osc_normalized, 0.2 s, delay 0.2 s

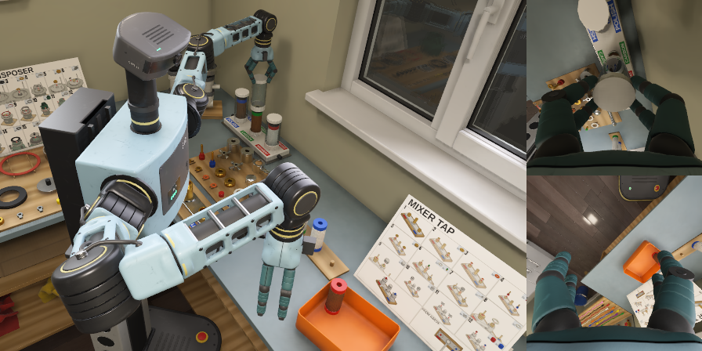R 401 -265 402, 0 0 -100, 0 100 0, 112, tips 19 -66 131, 19 66 131, -19 66 131, -19 -66 131. L 192 761 286, 0 0 -100, 91 42 0, 41, tips 19 28 130, 19 -29 131, -19 -29 131, -19 29 131. Base. Camera 412 -782 1061, -9 77 -63, 98 17 8

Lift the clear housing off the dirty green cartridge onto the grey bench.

[0.000, 0.000, 0.000, 0.000, 0.000, 0.000, -1.00, 0.000, 0.000, 0.000, 0.000, 0.000, 0.000, 0.000, 0.000, 0.000, 0.000, 0.000, 0.000, 0.028, -0.280, 0.019, 0.004, 0.001, -0.205, 0.53, 0.000, 0.000, 0.000, 0.000, 0.000, 0.000, 0.000, 0.000, 0.000, 0.000, 0.000, 0.000, 0.000, 0.000, 0.000]
